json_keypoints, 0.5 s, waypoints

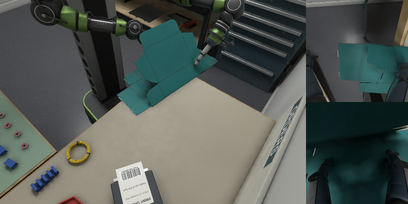R 441 36 839, 80 -18 -56, -18 -98 6, 126, tips 0 -74 146, 12 74 147, -12 73 147. L 516 251 850, -1 -3 -100, -2 -100 3, 126, tips 0 103 127, 12 -102 129, -12 -102 129. Base. Camera 885 -462 1447, -45 43 -78, 67 74 2
{"right": {"points": [344.7, 58.0, 907.1, 454.6, 107.7, 835.0, 428.0, -35.7, 843.6], "thumb": [0.0, -74.2, 146.1], "index": [11.5, 74.2, 146.7], "middle": [-11.5, 73.3, 147.0]}, "left": {"points": [517.8, 253.9, 970.4, 514.7, 177.5, 852.5, 517.4, 323.5, 848.4], "thumb": [0.0, 103.0, 126.6], "index": [11.5, -102.0, 128.9], "middle": [-11.5, -102.0, 128.9]}, "base": [0.0, 0.0, 0.000]}

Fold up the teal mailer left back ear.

{"right": {"points": [343.6, 56.0, 900.3, 451.3, 100.4, 826.8, 426.9, -32.5, 835.5], "thumb": [0.0, -71.9, 147.2], "index": [11.5, 73.3, 147.0], "middle": [-11.5, 58.4, 151.5]}, "left": {"points": [568.4, 278.0, 965.4, 565.7, 205.0, 845.5, 569.8, 351.0, 845.4], "thumb": [0.0, 106.4, 122.8], "index": [11.5, -102.3, 128.6], "middle": [-11.5, -102.3, 128.6]}, "base": [0.0, 0.1, 0.000]}
